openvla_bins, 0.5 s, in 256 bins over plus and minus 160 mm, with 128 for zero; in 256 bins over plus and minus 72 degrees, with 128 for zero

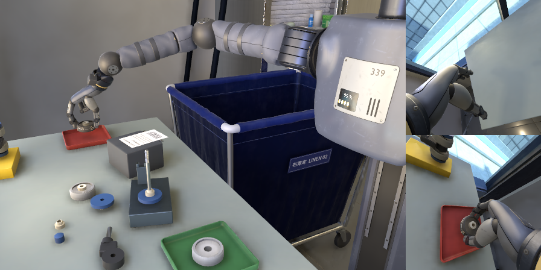R -383 -37 1149, 1 92 39, -99 -4 13, 52, tips 15 11 124, 24 78 125, 6 78 125, -10 42 56, -22 42 51. L 221 133 287, 1 92 39, 85 -21 48, 96, tips 15 12 123, 21 -106 124, 4 -106 125, -13 -107 122, -28 -104 102. Base. Camera 465, -1 -92 -39

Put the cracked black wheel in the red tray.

128 148 136 128 128 128 100 128 128 128 128 128 128 128 128 128 128 128 128 128 128 128 128 128 128 128 128 128 255 128 128 128 128 128 128 128 128 128 128 128 128 128 128 128 128 128 128
